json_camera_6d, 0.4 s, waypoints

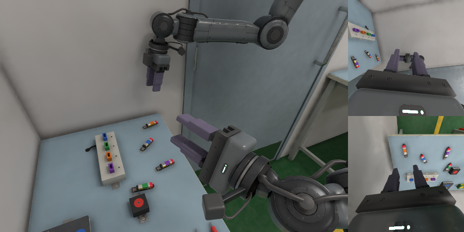R -76 -113 731, -18 84 51, 55 52 -66, 38. L 16 27 374, -71 -45 55, 25 -88 -40, 36. Base. Camera 547, 2 -79 -61
{"right": {"position": [-0.076, -0.113, 0.731], "rotation": [0.816, -0.160, 0.555, 0.549, 0.516, -0.657], "gripper": 0.038}, "left": {"position": [0.016, 0.027, 0.374], "rotation": [-0.664, 0.149, -0.733, 0.246, -0.882, -0.402], "gripper": 0.036}, "base": [0.000, 0.000, 0.000]}

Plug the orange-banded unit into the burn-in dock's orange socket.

{"right": {"position": [-0.078, -0.039, 0.789], "rotation": [0.816, -0.161, 0.556, 0.549, 0.516, -0.657], "gripper": 0.038}, "left": {"position": [0.015, 0.101, 0.432], "rotation": [-0.664, 0.150, -0.733, 0.245, -0.882, -0.403], "gripper": 0.036}, "base": [0.000, 0.000, 0.000]}
